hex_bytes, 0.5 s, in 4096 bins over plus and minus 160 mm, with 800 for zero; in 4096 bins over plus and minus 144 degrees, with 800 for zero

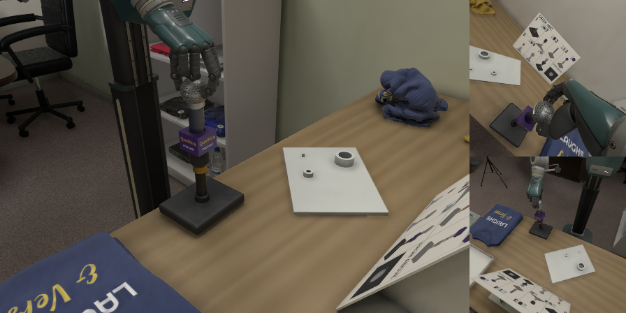R -75 238 651, 0 100 0, 85 0 -53, 47, tips 14 11 125, 24 74 126, 6 74 126, -10 40 66, -21 39 59. Camera 519, -1 51 86, 100 1 0

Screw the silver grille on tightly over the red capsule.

7F17F5819800803A77B0280C8AC7F07F97C07F28017CA7E98008017E28038007D7
